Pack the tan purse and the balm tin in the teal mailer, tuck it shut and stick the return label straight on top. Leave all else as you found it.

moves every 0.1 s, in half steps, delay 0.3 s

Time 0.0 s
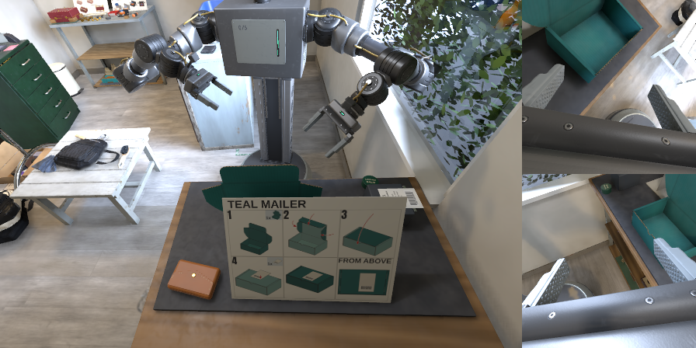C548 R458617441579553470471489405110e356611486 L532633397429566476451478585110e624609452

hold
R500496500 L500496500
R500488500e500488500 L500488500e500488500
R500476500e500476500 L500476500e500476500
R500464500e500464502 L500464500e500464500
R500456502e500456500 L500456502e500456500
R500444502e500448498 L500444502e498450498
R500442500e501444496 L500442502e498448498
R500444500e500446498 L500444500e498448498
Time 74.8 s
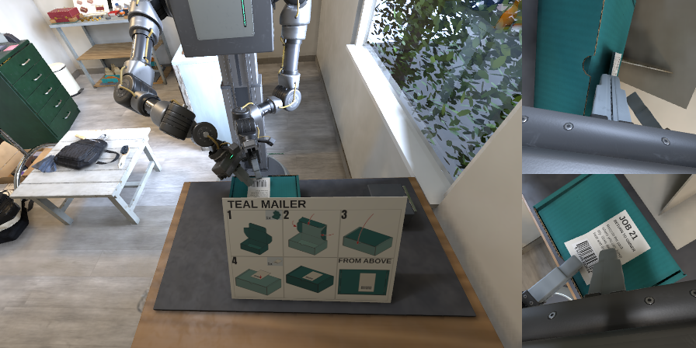C548 R480656376557579476463498407000e391599427 L486663387523533409499406466000e515646490

hold
R498500502
hold
hold
hold
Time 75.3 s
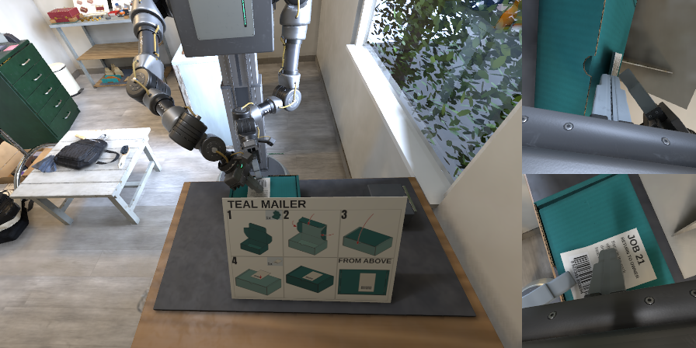C548 R488661373560579486481497402000e403595425 L486663387523533409499406466000e515646490

R498498502
R497498504
hold
hold
hold
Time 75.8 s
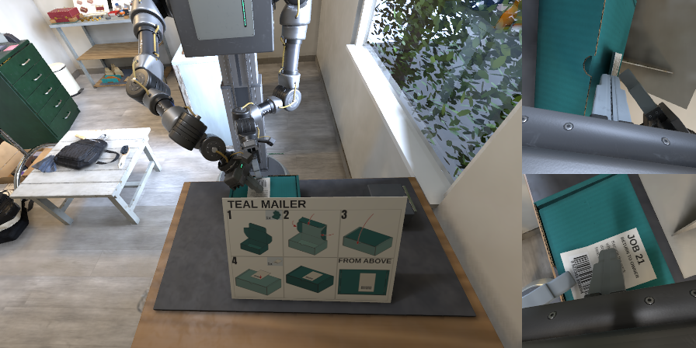C548 R488661373560579486481497402000e403595425 L486663387523533409499406466000e515646490

R500508500
R502518498500500498500
R502524498
R502522498
R500514500
hold
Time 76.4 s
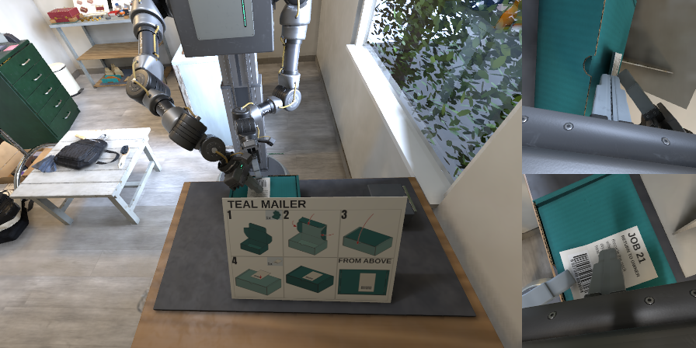C548 R487662373560579486481497402000e403595425 L486663387523533409499406466000e515646490

hold
hold
R500510500 L500492500498500500510
L500488500e492502509
hold
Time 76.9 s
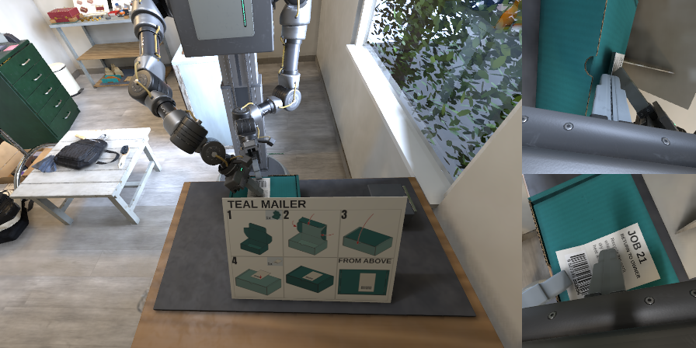C548 R487665373561578486481497402000e404596426 L486663387523534409499406465000e515646490

L499496506
L494490525e487504528
L493482545500500500530e481506554
L508470552501506494500e498508562
R502510500502502502518 L530460541502512488500e525510561
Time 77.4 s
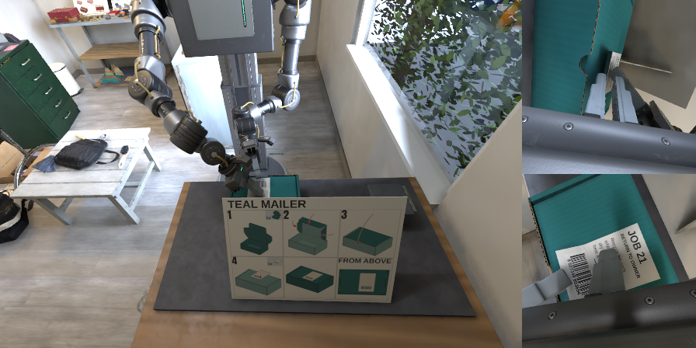C548 R487665373561578486481497402000e404596426 L486662386523533409499406465010e514646490

L559452526505520481500e564510543
R502510500502500502536 L579450513506526475500
L590446506506528473500
R501510494500500500528 L590448504506528473500
R499510496 L589448502506530473500
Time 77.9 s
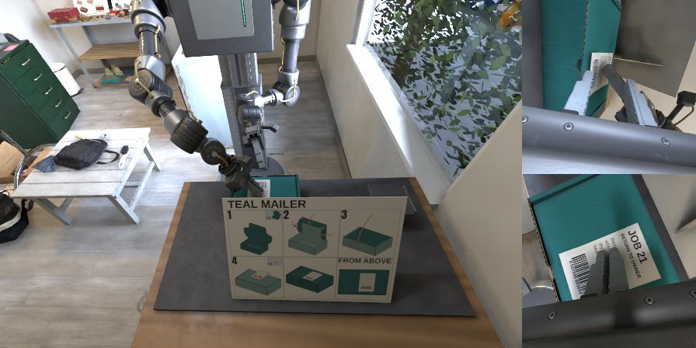C548 R488665373561578486480497402011e404596426 L490654397519534408490407464040e517648503

R496510497502500500523 L586448504506530473500
R498510498 L582452505506526475500
R499510496500502502522 L568460505505522479500
L542478501
R500510498502500500500 L519492497501506494500
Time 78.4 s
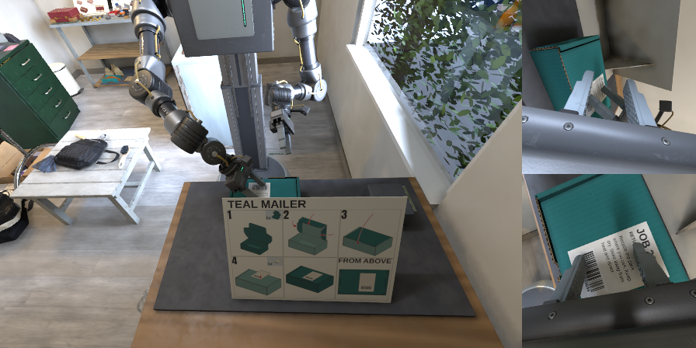C548 R488665373561578486481497402068e404596426 L511641399504536407459415465040e549645503

hold
R502510502502500500514 L498500498500500500500
hold
R500510498
hold
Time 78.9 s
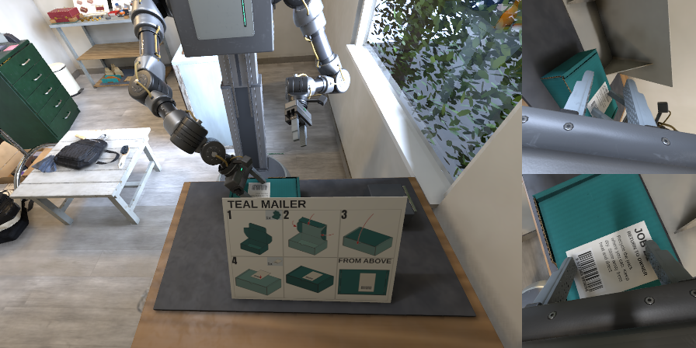C548 R487665373561578485480497402089e404596426 L521635400498538408447421468040e568637501

hold
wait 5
L501502494
hold
hold
hold
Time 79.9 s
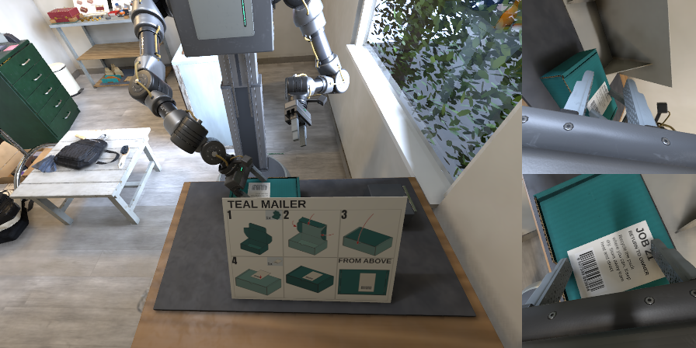C548 R488665373561578485480497402103e404596426 L521635400498538408448421468040e567638501

R498474500502500502507 L501502496500500500540
R493442503502504502500 L501502496500500500540
R477426515500518500500 L500502498500500500540
R456442532500530498500 L500500502500500500540
R442456543501538496500 L497498504500500500540
R441466541501542496500 L498498502500500500530
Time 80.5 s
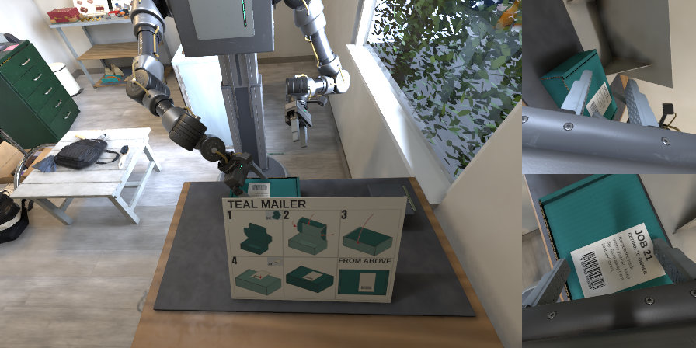C548 R487660373560578485479497402110e401595425 L521636399498538408448421468051e568637500

R443474539500542498500e436538530
R445476540500542498500
R445476542500540498500
R442476543500540498500
R440474543502542498500
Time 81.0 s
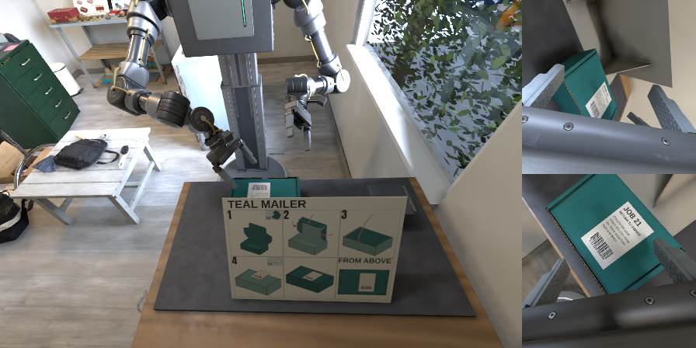C548 R476649381555577469453498412110e381602430 L521635399498538408448421468110e568637500

R440476543502542498500e481484495
R443476541502542500500e488458474
R443476541500540500500e499424455
R449476540500538498500e512374435 Le507496495
R452480535500534500500e526340425
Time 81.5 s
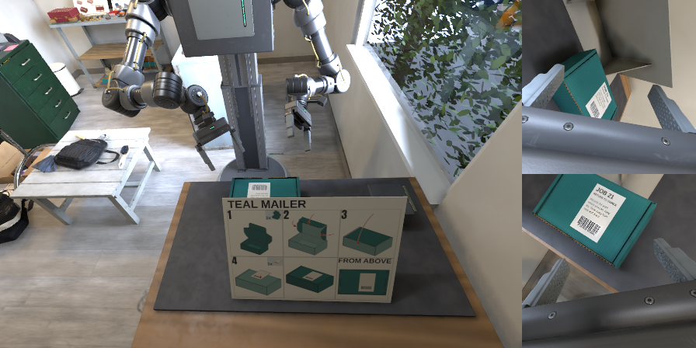C548 R460643392541577451423500436110e372605434 L521635399498538408448421468110e568637500

R465488519502522502500e527372448
hold
R494502501
hold
hold
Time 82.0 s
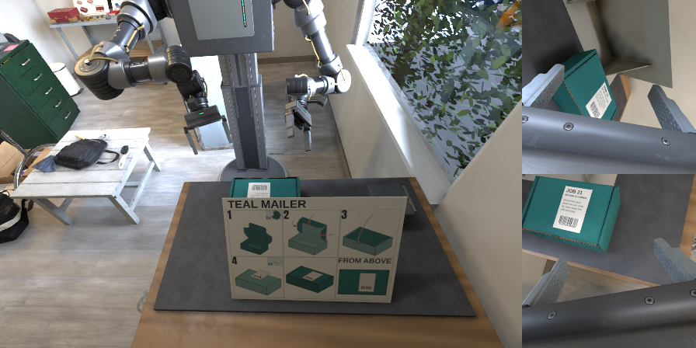C548 R448637401526576440408501460110e374578421 L521636399498538408448421468110e569637500

hold
hold
L501498504
hold
hold
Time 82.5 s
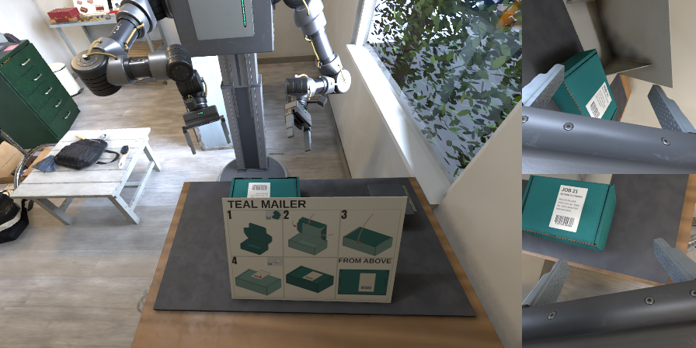C548 R448638401525577441408500461110e374577420 L521636399498538408448421468110e569637500

hold
hold
hold
hold
hold
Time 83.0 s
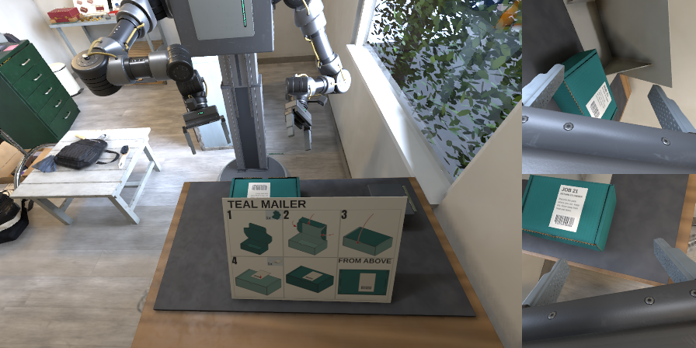C548 R448638401525577441408500461110e375577420 L521635400498538408448421468110e568637500

hold
hold
hold
hold
hold
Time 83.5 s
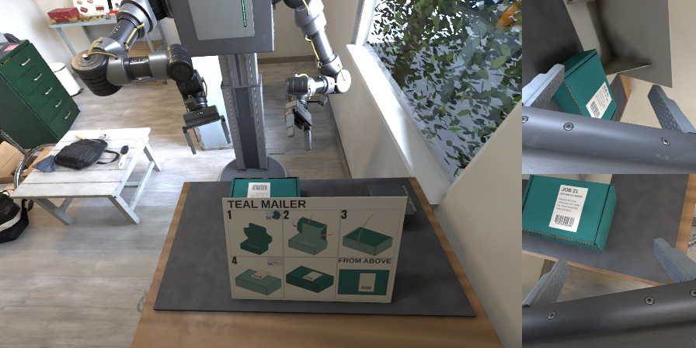C548 R448638401525577441408500461110e375577420 L521635400498538408448421468110e568637500

done
